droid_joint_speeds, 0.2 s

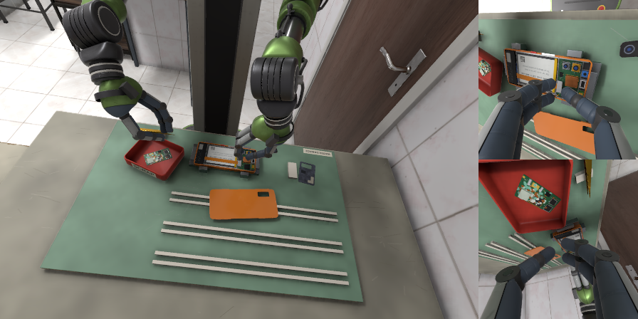R joints -2 -16 101 25 -43 -159, 441 -92 953, 8 63 -78, -96 26 11, 8, tips 0 -13 145, 12 12 147, -12 12 147. L joints -13 -1 88 -18 -91 -78, 442 117 906, -1 -37 -93, 2 93 -37, 7, tips 0 13 145, 12 -12 147, -12 -12 147. Torso joints 827. Base. Camera 797 59 1388, -57 7 -82, -6 99 13

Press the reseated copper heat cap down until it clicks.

[0.00, 0.00, 0.00, 0.00, 0.00, 0.00, 0.94, 0.000, 0.000, 0.000, 0.000, 0.000, 0.000, 0.000, 0.000, 0.000, -0.01, -0.02, -0.01, 0.00, 0.02, 0.01, 0.94, 0.000, 0.008, 0.000, 0.000, 0.000, 0.000, 0.000, -0.005, -0.001, 0.000, 0.000, 0.000, 0.00]
